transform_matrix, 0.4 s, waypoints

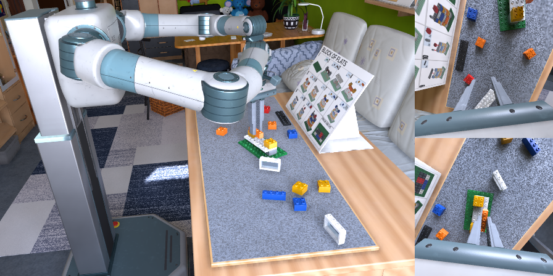R 570 -155 94, 0 0 -100, -91 -41 0, 14. L 622 125 124, 0 0 -100, -92 -40 0, 43. Base. Camera 360 -1202 630, 4 88 -47, 100 -8 -6
right matrix: 0.407 -0.914 0.001 0.570 -0.914 -0.407 0.002 -0.155 -0.002 -0.002 -1.000 0.094; gripper: 0.014
left matrix: 0.402 -0.916 0.002 0.622 -0.916 -0.402 -0.001 0.125 0.002 -0.002 -1.000 0.124; gripper: 0.043
base: 0.000 0.000 0.000

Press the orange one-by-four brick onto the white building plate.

right matrix: 0.399 -0.917 0.000 0.571 -0.917 -0.399 0.002 -0.157 -0.002 -0.001 -1.000 0.084; gripper: 0.000
left matrix: 0.402 -0.916 0.002 0.621 -0.916 -0.402 -0.001 0.125 0.001 -0.002 -1.000 0.124
